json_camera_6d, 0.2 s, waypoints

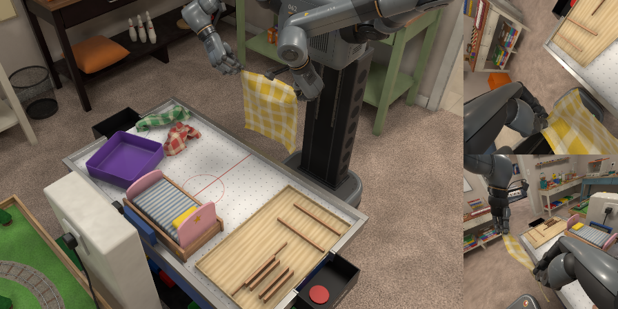R 25 -294 1420, 73 43 53, -7 82 -57, 0, tips 15 43 122, 24 48 124, 6 50 126, -13 47 121. L 212 -183 1311, -8 13 99, -76 -64 2, 0, tips 16 -39 124, 24 -51 125, 6 -47 125, -13 -47 121. Base. Camera 1070, -4 -72 -69
{"right": {"position": [0.025, -0.294, 1.420], "rotation": [0.682, -0.376, -0.627, -0.071, 0.820, -0.568], "gripper": 0.000, "thumb": [0.015, 0.043, 0.122], "index": [0.024, 0.048, 0.124], "middle": [0.006, 0.050, 0.126], "ring": [-0.013, 0.047, 0.121]}, "left": {"position": [0.212, -0.183, 1.311], "rotation": [-0.639, 0.755, -0.148, -0.765, -0.644, 0.021], "gripper": 0.000, "thumb": [0.016, -0.039, 0.124], "index": [0.024, -0.051, 0.125], "middle": [0.006, -0.047, 0.125], "ring": [-0.013, -0.047, 0.121]}, "base": [0.000, 0.000, 0.000]}

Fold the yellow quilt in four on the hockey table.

{"right": {"position": [0.025, -0.293, 1.420], "rotation": [0.686, -0.369, -0.627, -0.076, 0.821, -0.566], "gripper": 0.000, "thumb": [0.020, 0.063, 0.113], "index": [0.023, 0.035, 0.119], "middle": [0.006, 0.040, 0.121], "ring": [-0.013, 0.047, 0.121]}, "left": {"position": [0.212, -0.182, 1.310], "rotation": [-0.638, 0.755, -0.153, -0.765, -0.643, 0.021], "gripper": 0.000, "thumb": [0.020, -0.063, 0.113], "index": [0.023, -0.035, 0.118], "middle": [0.006, -0.040, 0.121], "ring": [-0.013, -0.047, 0.121]}, "base": [0.000, 0.000, 0.000]}
